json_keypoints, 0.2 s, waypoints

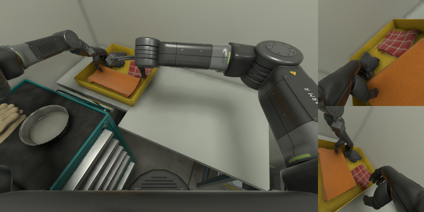R 529 74 142, 21 4 -98, 96 19 21, 45, tips 15 17 124, 21 76 125, 4 76 125, -12 77 122, -27 79 109. L 659 297 43, 0 0 -100, -87 50 0, 38, tips 15 -20 124, 21 -73 126, 4 -73 125, -13 -74 122, -27 -76 109. Base. Head 0 55. Camera 73 2 533, 56 0 -83, 0 -100 0
{"right": {"points": [504.0, 69.7, 259.0, 497.7, 67.8, 134.9, 559.7, 80.0, 148.3], "thumb": [15.0, 16.7, 124.0], "index": [20.7, 76.3, 125.3], "middle": [4.1, 76.2, 125.1], "ring": [-12.4, 76.5, 121.9], "little": [-27.4, 79.0, 108.8]}, "left": {"points": [659.1, 297.7, 163.0, 633.9, 311.7, 42.9, 684.4, 282.8, 43.0], "thumb": [14.9, -20.2, 124.3], "index": [20.8, -73.4, 125.6], "middle": [3.9, -73.3, 125.5], "ring": [-12.5, -74.2, 121.8], "little": [-27.4, -75.9, 108.9]}, "base": [0.0, 0.0, 0.000], "head": [0.001, 0.960]}

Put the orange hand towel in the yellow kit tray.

{"right": {"points": [504.1, 69.5, 259.0, 497.8, 67.7, 134.9, 559.6, 79.9, 148.4], "thumb": [14.9, 16.9, 124.0], "middle": [4.2, 76.3, 125.0], "ring": [-12.4, 76.4, 121.8], "little": [-27.3, 79.1, 108.8]}, "left": {"points": [659.3, 297.7, 155.3, 634.3, 311.7, 35.3, 684.5, 283.0, 35.4], "thumb": [15.0, -20.8, 124.7], "middle": [3.8, -73.3, 125.5], "ring": [-12.5, -74.1, 121.8], "little": [-27.3, -75.8, 108.9]}, "base": [-0.1, 0.0, 0.000]}
